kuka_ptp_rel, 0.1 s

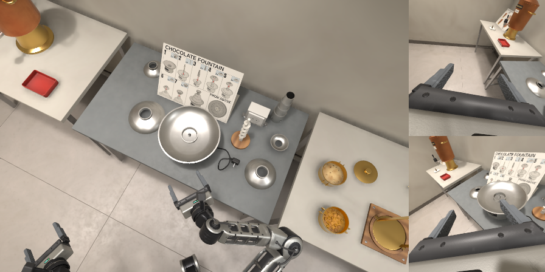R joints 105 71 -72 129 61 -72 -124, 480 -248 342, 91 10 -40, 10 -99 0, 101. L joints 147 48 -121 126 62 -87 -83, 479 257 340, 83 38 -41, 42 -91 0, 101. Torso joints 225. Base. Camera 294 -238 1263, 33 -14 -93, -38 -93 1

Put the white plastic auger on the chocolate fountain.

R: PTP_REL {A1 0.06, A2 0.14, A3 0.07, A4 0.13, A5 0.08, A6 -0.01, A7 0.00}
L: PTP_REL {A1 0.11, A2 0.00, A3 0.06, A4 0.12, A5 0.08, A6 -0.11, A7 0.04}
SET_base({forward 13.3, left 0.0, turn_left 0.20})
